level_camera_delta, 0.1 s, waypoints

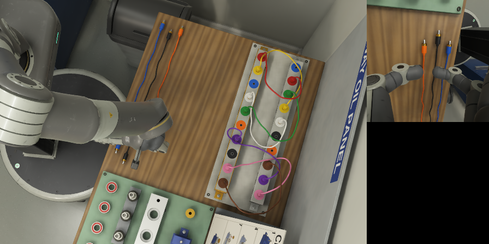R -125 1339 249, -19 98 -3, -94 -17 30, 15, tips 0 -20 158, 30 119 162, 0 18 160, -30 124 157. Base. Camera 1408, 0 97 23, 100 0 0

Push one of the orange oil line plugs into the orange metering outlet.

R500548499500501500499t500499500i500506494m500500500r500500500 B500500500
